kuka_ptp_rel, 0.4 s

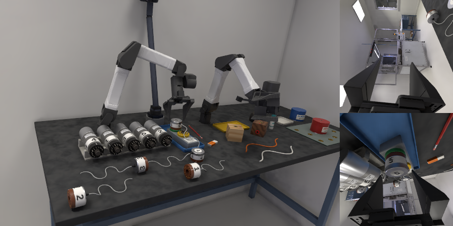R joints 78 15 93 73 123 89, 187 17 99, 54 -13 -83, 20 98 -2, 75. L joints -12 12 124 -47 20 82, 470 210 226, 54 -84 1, 15 8 -99, 75. Camera 1195 -638 541, -81 49 -33, 49 87 10

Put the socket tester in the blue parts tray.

R: PTP_REL {A1 -2.78, A2 -3.81, A3 -8.95, A4 9.42, A5 -0.22, A6 -3.24}
R: GRIP(74.6)
